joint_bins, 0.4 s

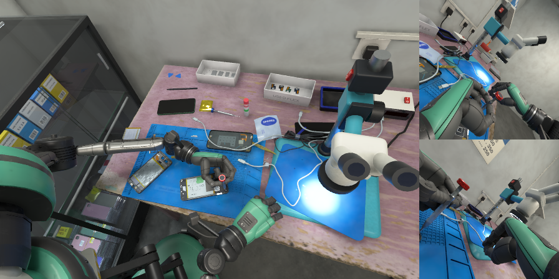R joints 24 21 -61 106 -42 -53 67, 494 46 50, 61 10 -79, 76 24 61, 0, tips 13 40 123, 21 48 125, 4 50 125, -12 51 122, -28 53 109. L joints -3 47 -16 100 137 -41 -18, 418 140 82, -13 -98 -15, -99 13 1, 0, tips 19 -38 106, 19 -54 107, 7 -45 63, -10 -43 56, -22 -41 51. Torso joints 246. Camera 362 -77 694, 13 52 -84, 88 -45 -15

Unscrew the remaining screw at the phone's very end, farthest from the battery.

128 128 128 128 128 128 128 1 128 128 128 128 128 128 128 128 128 128 128 128 128 128 128 93 114 147 155 125 176 119 0 128 128 128 128 128 128 128 128 128 128 128 128 128 128 128 128
